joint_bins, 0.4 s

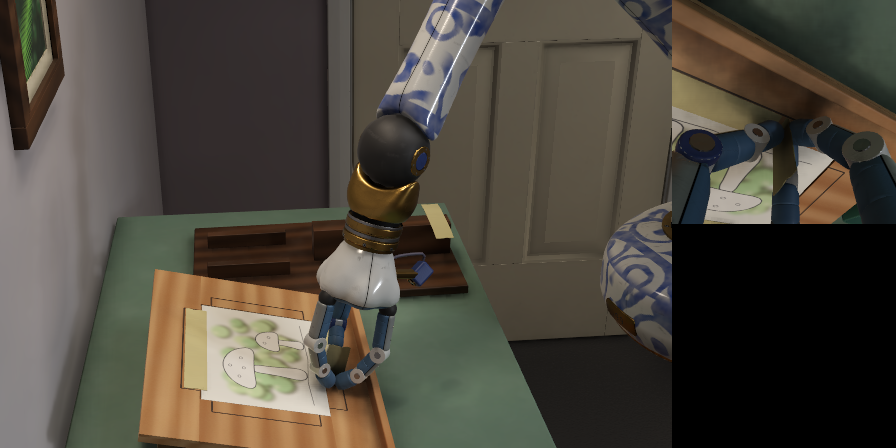R joints 21 41 28 108 -36 21 -48, 578 34 845, 29 10 -95, 16 98 15, 2, tips 0 -9 145, 9 6 146, -6 5 147. Torso joints 525. Camera 864 929 1472, -28 -86 -43, -95 31 -1

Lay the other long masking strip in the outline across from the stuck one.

128 128 128 128 128 128 128 95 128 108 128 144 137 128 110 137 126 128
